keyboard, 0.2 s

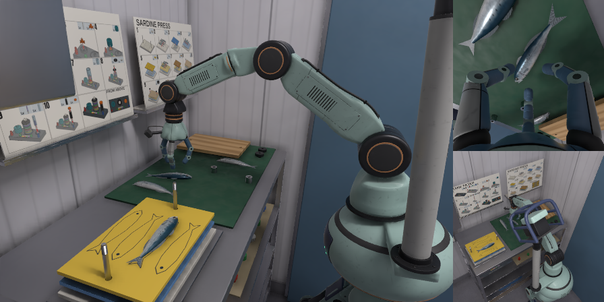R -170 411 951, 0 100 0, 7 0 100, 53, tips 0 -34 147, 30 17 147, -30 17 147. Base. Camera 1381, 1 36 93, 100 -4 0

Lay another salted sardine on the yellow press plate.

> f2 w1 x1
